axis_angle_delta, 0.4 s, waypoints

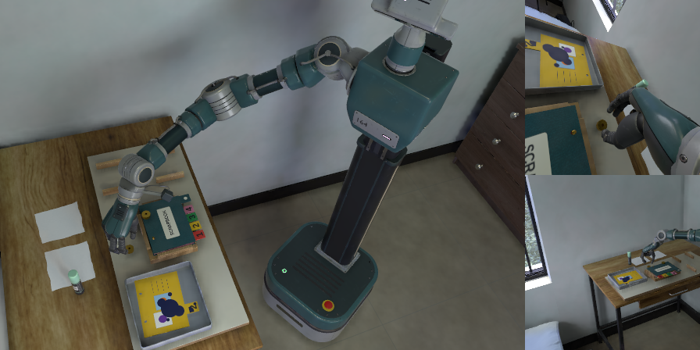R 655 -354 816, 0 0 -100, 96 29 0, 33, tips 15 22 125, 24 71 126, 6 71 125, -10 40 66, -21 40 59. Base. Camera 1039 298 2010, -54 -35 -77, -64 76 10

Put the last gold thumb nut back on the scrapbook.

position: -0.3 -0.1 -3.4; rotation: -0.52 -0.80 -0.31 0.2; thumb: 0.0 0.0 0.0; index: 0.0 0.0 0.0; middle: 0.0 0.0 0.0; ring: 0.0 0.0 0.0; little: 0.0 0.0 0.0
base: 0.0 0.0 0.0
